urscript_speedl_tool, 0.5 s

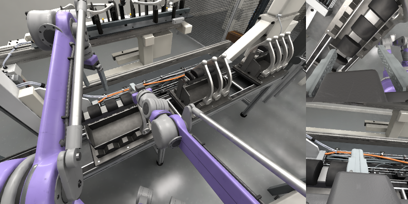R -97 439 475, -44 34 83, 89 0 46, 0. L -238 388 421, 0 100 0, 96 0 -29, 80. Camera 743, 0 76 65, 100 0 0

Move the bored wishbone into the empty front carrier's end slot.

speedl(in_tool([-0.001, 0.000, -0.105, 0.00, 0.00, 0.00]), a=5) # right
rq_move(121) # right
speedl(in_tool([0.000, 0.000, 0.000, 0.00, 0.00, 0.00]), a=5) # left
rq_move(0) # left
